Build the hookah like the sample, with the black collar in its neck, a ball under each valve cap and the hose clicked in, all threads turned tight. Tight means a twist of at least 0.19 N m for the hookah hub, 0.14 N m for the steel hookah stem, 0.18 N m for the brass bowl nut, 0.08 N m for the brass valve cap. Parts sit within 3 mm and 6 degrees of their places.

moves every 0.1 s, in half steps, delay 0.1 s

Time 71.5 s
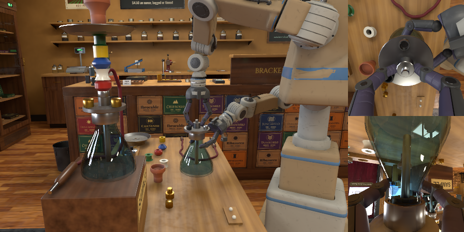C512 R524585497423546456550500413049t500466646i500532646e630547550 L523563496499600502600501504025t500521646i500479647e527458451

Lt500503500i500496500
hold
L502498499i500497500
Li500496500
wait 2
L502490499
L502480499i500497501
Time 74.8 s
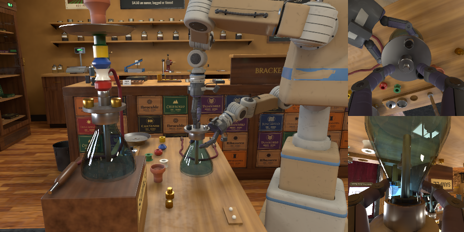C512 R524585497423546456550500413049t500466646i500532646e630546550 L523560496499600500491500400036t500527646i500474647e523468448

L503506497500392500500
L502510499500422500500
L502516499501464502500
L502516499501490502500
hold
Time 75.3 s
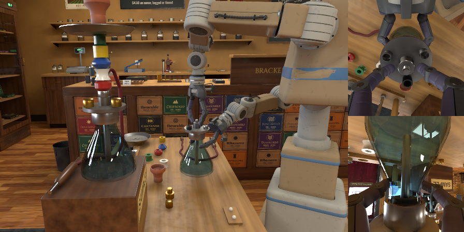C512 R524585497423546456550500413049t500466646i500532646e630547550 L523563496499600500554500416036t500527646i500474647e522472448

hold
hold
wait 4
L503498497t500494501i500508500
L503498497500502500500t500489501i500513500
Lt500489500i500512500
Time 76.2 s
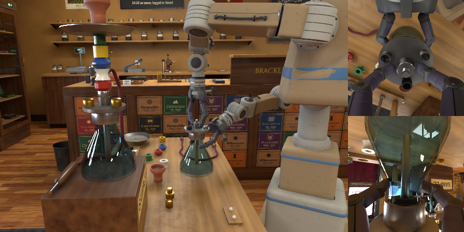C512 R524585497423546456550500413049t500466646i500532646e630547550 L523563496499600500554500416030t500524646i500477647e522472448

L502498499500504500500t500495497i500510496
L502498499500506500500t500481490i500530484
L502498499500510500500t500469482i500545469
L503496500500532500500t500466480i500548466
L503496500500558500500t500465480i500549466e504482505
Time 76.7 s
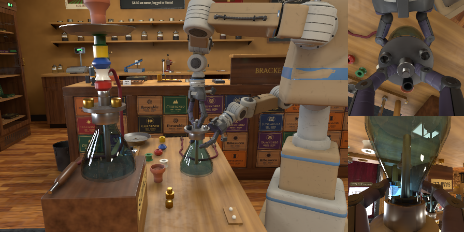C512 R524585497423546456550500413049t500466646i500532646e630547550 L523564496499600500543500410022t500520645i500481646e522472448

L503496500500586500500
L503494500500606500500i500549466
L503496500498618501500
L504496499498618501500
L504494499498618501500e512476514
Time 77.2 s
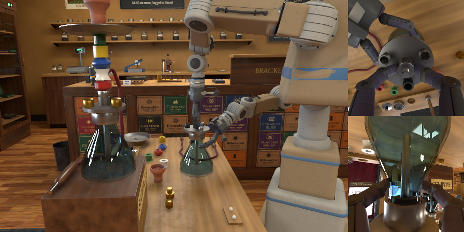C512 R524585497423546456550500413049t500466646i500532646e630547550 L523564496499600500456500410022t500519645i500481646e523467449

L503496497500618500500
L503496497497616500500
L503496497498620501500
L503496497498620501500e504494505
L503496497498616501500
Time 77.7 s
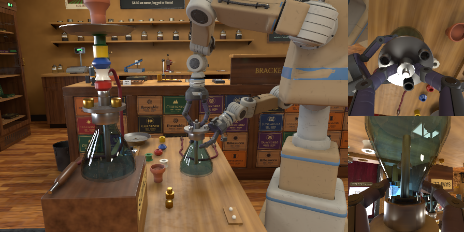C512 R524585497423546456550500413049t500466646i500532646e630547550 L523564496500600501400500494022t500519645i500481646e525462451

L503496497498618501500e500506503
L503496497498616501500
L502496496500620500500e499504498
L502496496498618501500e499502498
L502496496498618501500e500500500
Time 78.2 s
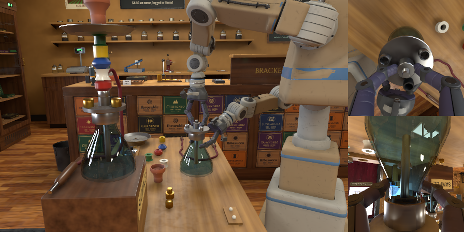C512 R524585497423546456550500413049t500466646i500532646e630547550 L523564496500600500446500584022t500520645i500481646e526462451

L500496497498616501500e500504503
L500496497500616500500
L500496497500618500500e499500498
L500496497501616502500
L499496496500618500500e499502498
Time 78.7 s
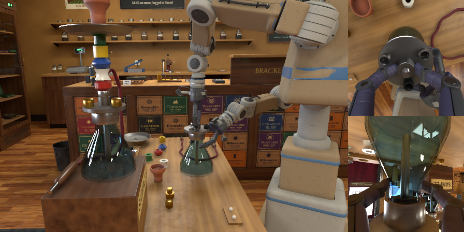C512 R524585497423546456550500413049t500466646i500532646e630546550 L524564497500600500545500589022t500519645i500481646e526462451

L499496496498620501500e497506497
L500496497498616501500
L500496497500610500500
L499496498500598500500
L499496498500562500500
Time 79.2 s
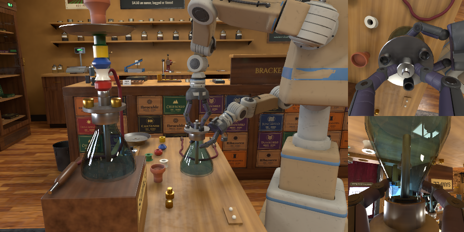C512 R524585497423546456550500413049t500466646i500532646e630547550 L524564496500600500599500511022t500520645i500481646e527460452

hold
hold
L499494498
Lt500473487i500540477
Lt500490497i500515495
Lt500501500i500499500
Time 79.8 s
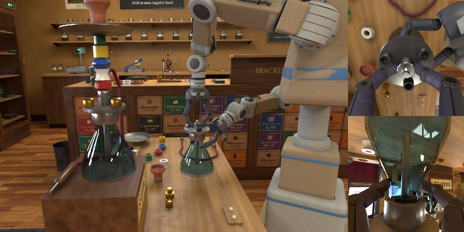C512 R524585497423546456550500413049t500467646i500532646e630547550 L524564496500600500600500500023t500520645i500481646e527459453

Lt500503500i500497500
Lt500503500i500496500
Lt500502499
hold
R502502499
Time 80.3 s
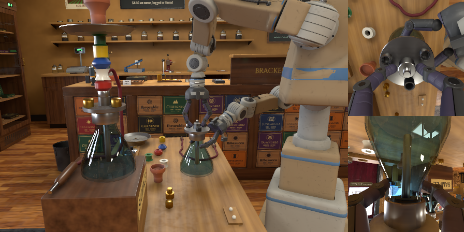C512 R524585497423546456550500413049t500466646i500532646e630547550 L523564496500600500600500500033t500525645i500476647e527459453

Li500498500
Lt500501501
L502496499i500498500
L502488499
L502480499501496502500
L504480499501472502500
L504484499500444500500
L503490500502414499500
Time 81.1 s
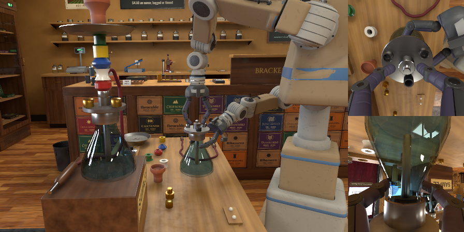C512 R524585497423546456550500413049t500466646i500532646e630547550 L523561496499600500599501513035t500526646i500474647e527458451

L502496499502394499500t500501500
L503498497500384500500
L503498497500384500500
L503498500500384500500
L502498499500380500500
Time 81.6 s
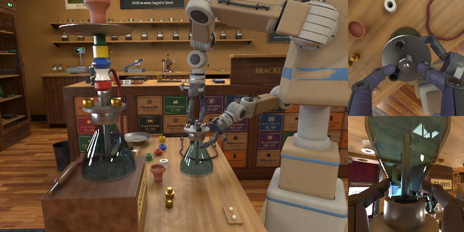C512 R524585497423546456550500413049t500466646i500532646e630547550 L523560496500600500546500589036t500527646i500474647e524464448

L502496499500382500500
L503498500500384500500
L503498500500384500500e496514498
L502498499501380502500e499504498
L503496500500382500500e500498500
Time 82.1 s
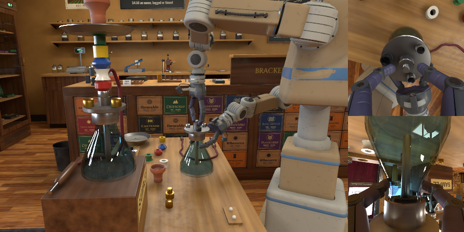C512 R524585497423546456550500413049t500466646i500532646e630547550 L523560496500600500446500584036t500527646i500474647e522468447

L503498500500382500500e501502504
L502498499500382500500e501502504
L502498499500382500500e501502504
L502498499500384500500e500498500
L503498500500384500500e500498500
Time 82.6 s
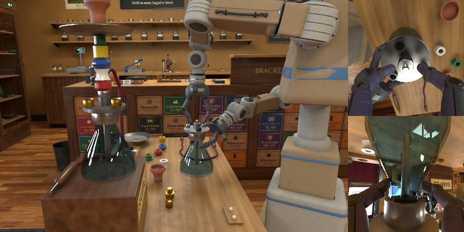C512 R524585497423546456550500413049t500466646i500532646e630547550 L523560496500600500400500494036t500527646i500474647e523468448

L503498500500384500500e499500498
L503496500500380500500e499500498
L502498499500380500500e499502498
L502498499501382502500e499500498
L502496499501382502500e499500498
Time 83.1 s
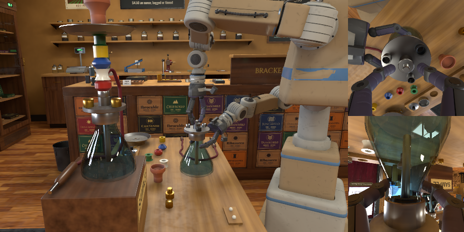C512 R524585497423546456550500413049t500466646i500532646e630547550 L523560496500600500455500411036t500527646i500474647e523468448

L504498499500382500500e500504503
L503502500502390499500
L503506500502404499500e501508504
L500514497500440500500
L502518499500476500500
